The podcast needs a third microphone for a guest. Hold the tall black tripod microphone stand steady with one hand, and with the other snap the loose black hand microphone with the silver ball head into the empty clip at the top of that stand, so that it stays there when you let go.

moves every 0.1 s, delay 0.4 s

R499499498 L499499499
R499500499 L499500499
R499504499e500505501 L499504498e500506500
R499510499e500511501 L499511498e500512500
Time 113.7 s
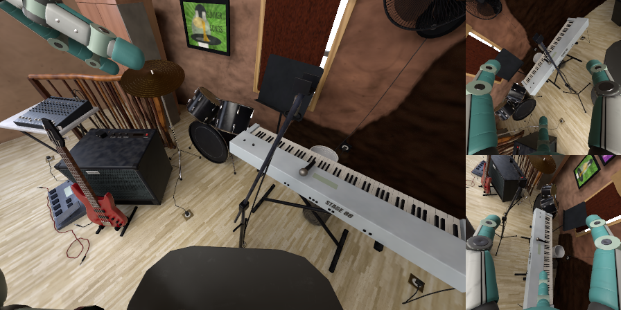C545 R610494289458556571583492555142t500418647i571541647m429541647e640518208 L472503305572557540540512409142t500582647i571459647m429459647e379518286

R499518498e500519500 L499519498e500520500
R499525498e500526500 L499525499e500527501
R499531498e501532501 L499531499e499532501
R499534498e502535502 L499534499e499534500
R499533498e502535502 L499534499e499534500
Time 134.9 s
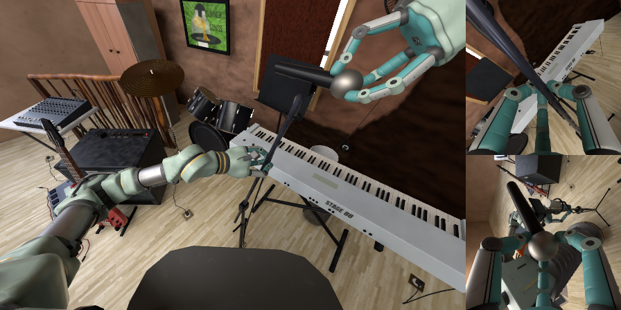C545 R552528322432573513563566459042t500471645i525514645m475515645e629534282 L528594336585537537537508407005t500515646i506496646m493494647e412594304

R497502498497500497500
R496502499496500495500
R495503499495499494500
R495504500495499494500
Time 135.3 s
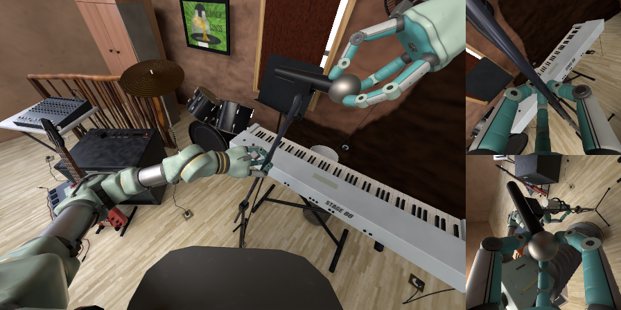C545 R552529322433573512563565458042t500471645i525514645m474515646e629535281 L528594336585537537537508407004t500515646i506496646m493494647e411594304

hold
hold
R495505499 Lm508511493
hold
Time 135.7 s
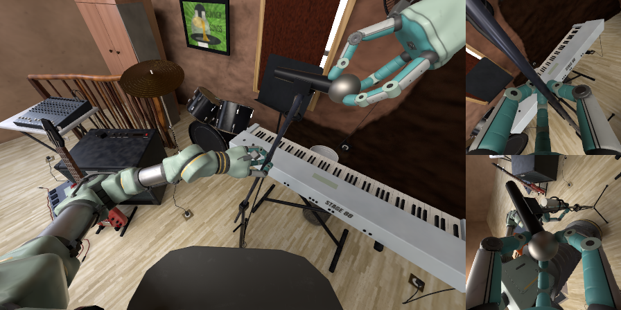C545 R552529322435575510565562456043t500471645i525514645m475515646e628533283 L528594336585537537537508407005t500515646i506496646m493494647e411594304

hold
R494506499496500495500
R494506499495500494500
R494507500494500493500
R494508500494499493500
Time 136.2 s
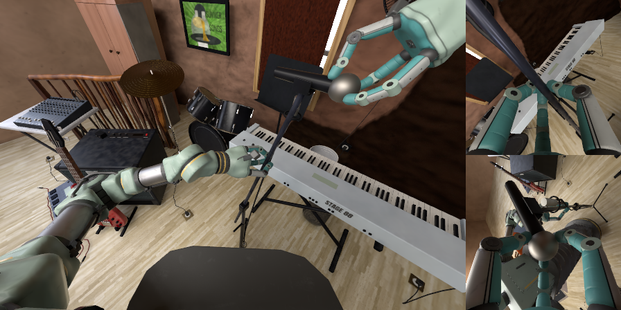C545 R552529322435575510565562456043t500471645i525514645m475515646e628533283 L528594336585537537537509407005t500515646i506496646m493494647e411594304

Ri452473456m546472457
R494508500495499494500
hold
Li493509495m507511494
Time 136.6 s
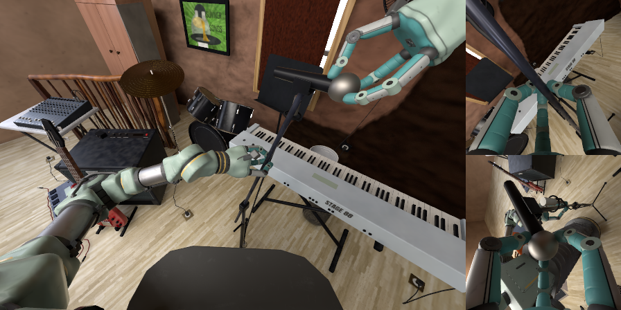C545 R552529323436577509566560455043t500470645i526513645m475515646e627531284 L528594337585537537537509407005t500515646i506496646m493494647e411594304

hold
hold
R494508499497500497500
R495507499499500498500
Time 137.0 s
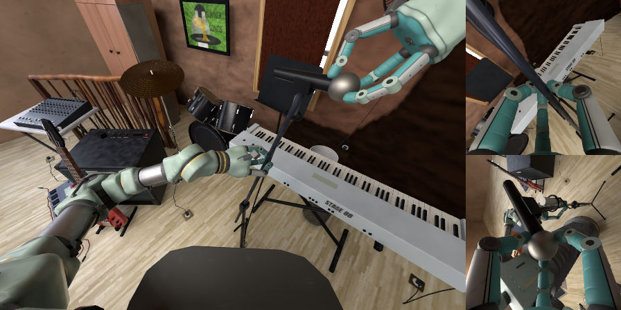C545 R552529323437577508567559455043t500470644i526513645m475515646e626531284 L528594337585537537537509407005t500515646i506496647m493494647e411594304

R496506498500500500500
R496504498501500501500
R497503498502499501500t500542474i452474457m547473456
R497501498503499502500
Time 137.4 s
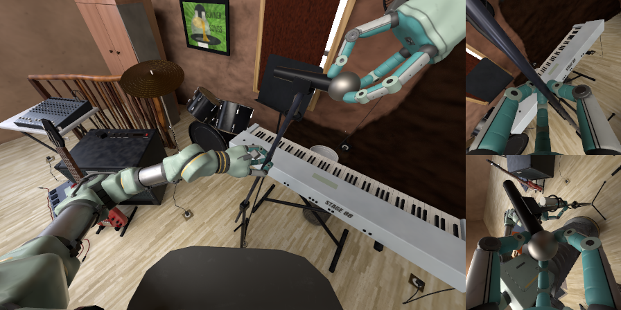C545 R552529323436576509566560455043t500470644i526513645m475515646e627532284 L528594337585537537537509407005t500515646i506496647m493494647e411594305

R497498498
R497496498
R497495498
Li492508494m505511495
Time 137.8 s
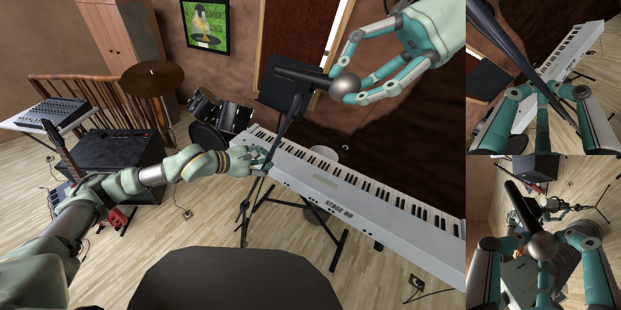C545 R552529322433573511564565458043t500470644i525514645m475515645e629534282 L528594336585537537537509407005t500515647i507496647m494494647e411594304

hold
hold
hold
R497497498
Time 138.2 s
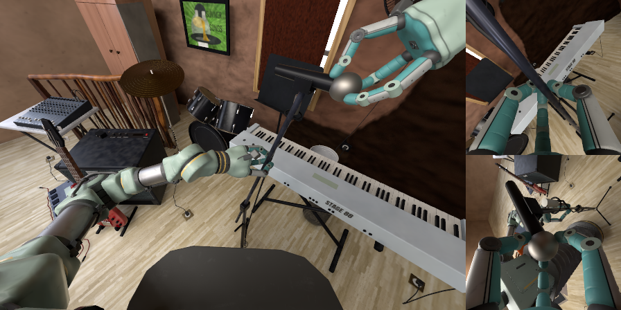C545 R552528322433573511564565458042t500471644i525514645m475515645e629534282 L528594336585537537537508407005t500515647i507496647m494494647e411594304

R496498498
R495499499499500499500
R496501499499500498500
R496502499497500497500
R496504499497500496500
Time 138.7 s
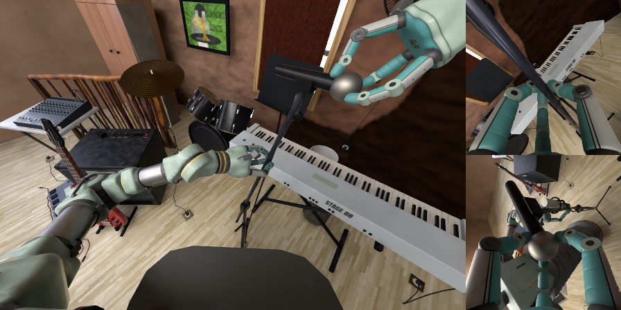C545 R552528322433573511564565458042t500471644i525514645m475515645e629533282 L528594336585537537536509407005t500516647i507496647m494494647e411594304

R496506500496500495500
R495508500495500494500
R495510500494500493500
R494512500493500493500
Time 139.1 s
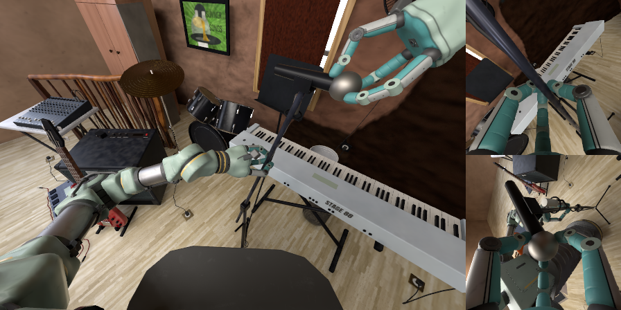C545 R552528322434574510565563457043t500470644i525514645m475515646e628533283 L528593336585537537537509407005t500516647i507496647m494494647e411594304

R493513501493500492500
R493514501492500491500
R493514501
hold
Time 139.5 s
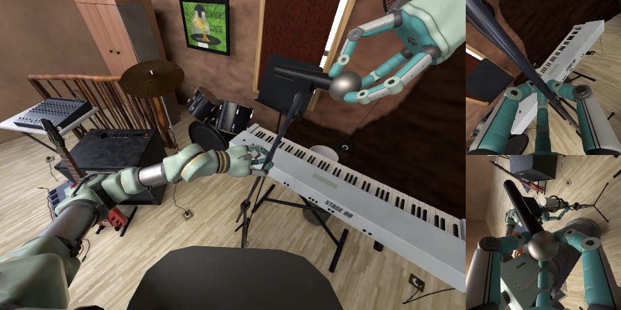C545 R552528322436576509566561456043t500470644i525513645m475515646e627531284 L528594337585537537537509407005t500515647i507496647m494494647e411594305

hold
hold
R492516501493499493500
R491517501492499491500 Lt500490495i490509493m504511495
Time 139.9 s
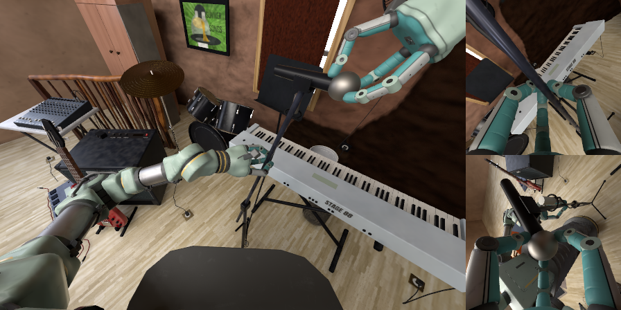C545 R552528323438578508567558455043t500469642i526512645m476515646e626530285 L528594337585537537537509407005t500515647i507496647m494494647e411594305

R491518501491499490500
R490519501490500490500
hold
R491520502t500544478m546474457
hold
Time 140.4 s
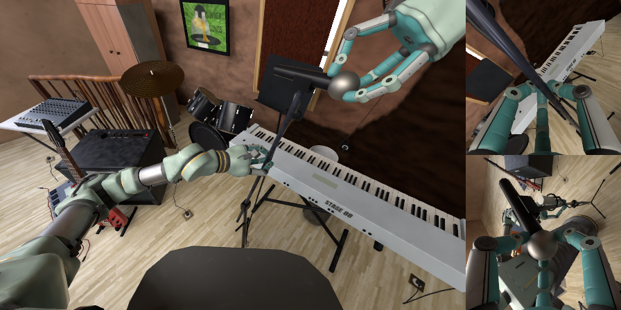C545 R552528323439579507568557454043t500468642i526511645m476514645e625529286 L528594337585537537537509407005t500515646i507496647m494494647e411594305

hold
R491520501
hold
hold
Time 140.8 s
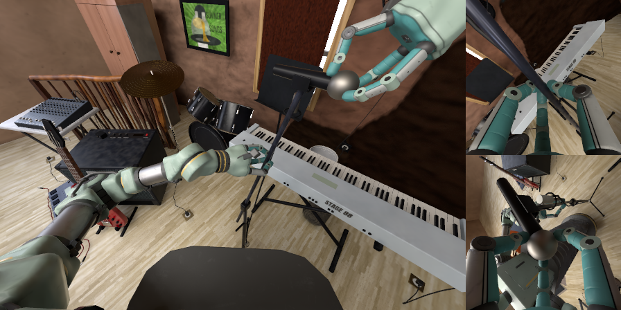C545 R552528323439579506569556453043t500467641i527510645m477513645e625529286 L528593338585537538537509408005t500515646i507496647m494494647e411594305

R491517501494499493500
R492515500496499495500
R493512500497499497500
R495509500498500499500
R496506500499500500500 L494503497
R496503499501500500500
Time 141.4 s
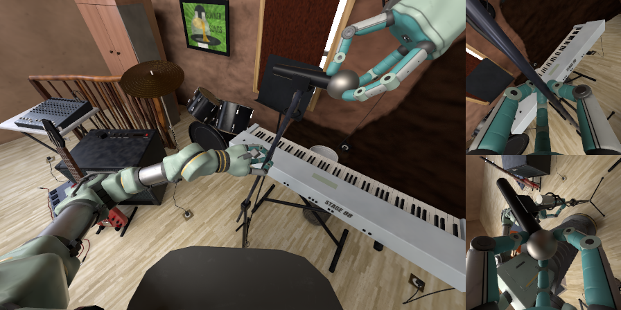C545 R552528323439579506569556454043t500467641i527510645m477513645e625529286 L528593338585537538537509407005t500515646i507496647m494494647e411594305

R497501498502500501500
R498498498502500502500 Lt501490496i489509492m502511496
R498496498501500502500
R498494498
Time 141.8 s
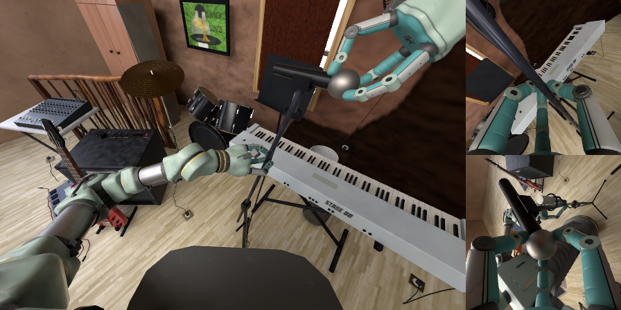C545 R552528323437577508567560455043t500467643i527510645m476512645e626531284 L528593337585536537537509407005t500515646i508496647m495494647e411594305

hold
hold
hold
hold
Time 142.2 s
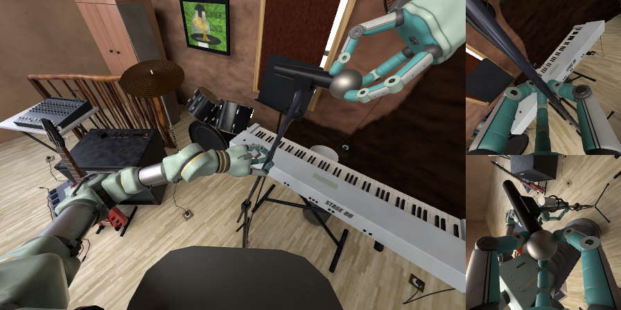C545 R553528322435575510565562457042t500469644i526512645m476514645e628532283 L528593336585536537537509407005t500516647i507496647m494494647e412593304

R504498499i452473456 L500504498
R510500500501500501500 L506504499500499502500
R516501500 L512505500
R518502500501500502500 L514504500499499503500
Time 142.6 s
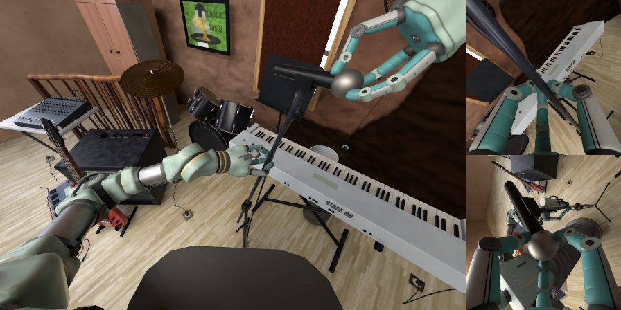C545 R553527322435575509565562456042t500470644i526513645m476515645e627531283 L529593336585536537536509407005t500516647i507496647m494495647e412593304

R517501499 L513504500
R512500499 L510502499
R506498498501500501500
R501497498
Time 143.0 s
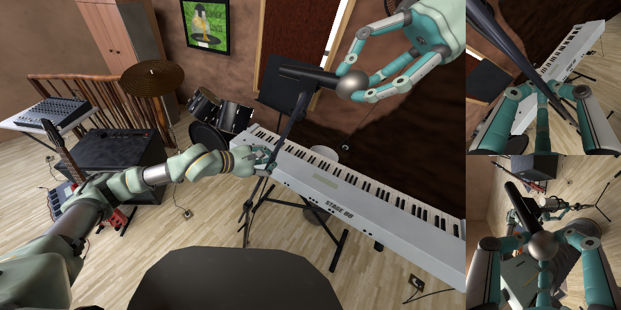C545 R557528323434575509565562456042t500470644i526513646m476515645e630533280 L532594336585538537537509407005t500516647i507496647m494495647e416594306

hold
hold
L497500499
hold
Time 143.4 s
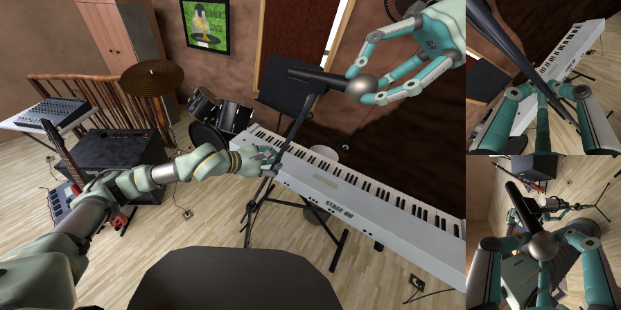C545 R560529323433574509564563456042t500471644i526514646m475515645e631534278 L535595336584539537537509407005t500516647i506497647m494495647e419594307

R498498498t500533483i461476471m539477472 Lt501492496i493507495m503506497
Rt500512496i484490494m516491494 Lt500497499i498502499m501502499
Rt500499500i500500501m500500501 Lt500501500i501500500m499500500
Rt500498500i501501500m499501500 Lt500502500i502499500m498499500
Rt500497500i502501500m498501500 Lt500503500i503499499m497499500
